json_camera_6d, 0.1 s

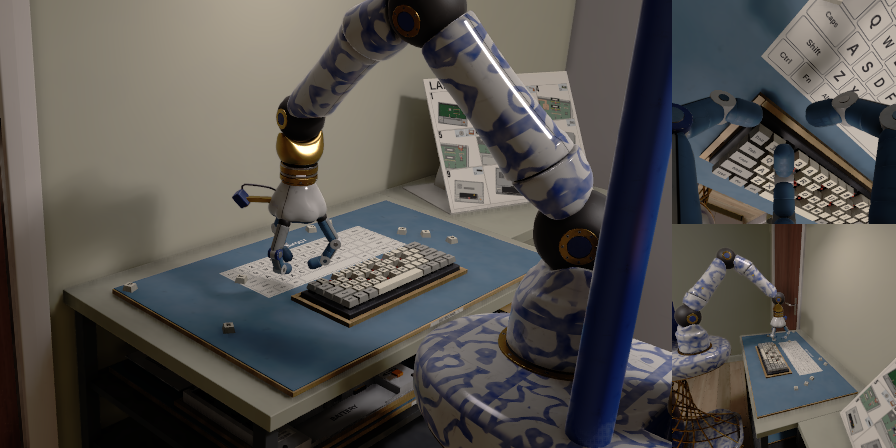R -66 70 1417, -5 93 36, 48 -29 83, 38, tips 0 -27 132, 23 13 132, -24 14 133. Base. Camera 635, 6 -93 -36
{"arm": {"position": [-0.066, 0.070, 1.417], "rotation": [-0.873, -0.216, 0.437, 0.485, -0.290, 0.825], "gripper": 0.038, "thumb": [0.000, -0.027, 0.132], "index": [0.023, 0.013, 0.132], "middle": [-0.024, 0.014, 0.133]}, "base": [0.000, 0.000, 0.000]}

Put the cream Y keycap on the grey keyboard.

{"arm": {"position": [-0.120, 0.066, 1.432], "rotation": [-0.941, -0.174, 0.292, 0.334, -0.322, 0.886], "gripper": 0.038, "thumb": [0.000, -0.028, 0.133], "index": [0.023, 0.013, 0.132], "middle": [-0.024, 0.014, 0.132]}, "base": [0.000, 0.000, 0.000]}
